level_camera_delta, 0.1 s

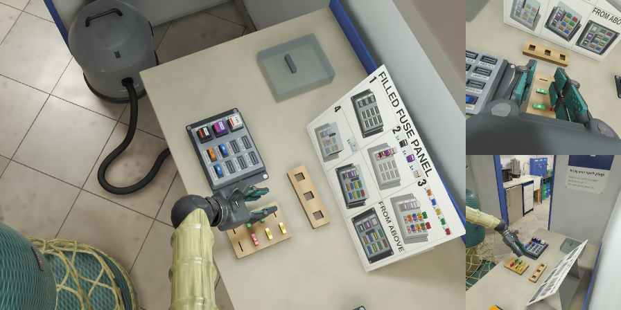R 97 1182 309, 68 67 29, 39 0 -92, 36. Camera 1297, 2 94 34, 100 -2 0

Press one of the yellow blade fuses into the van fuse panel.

R521510459499500501500
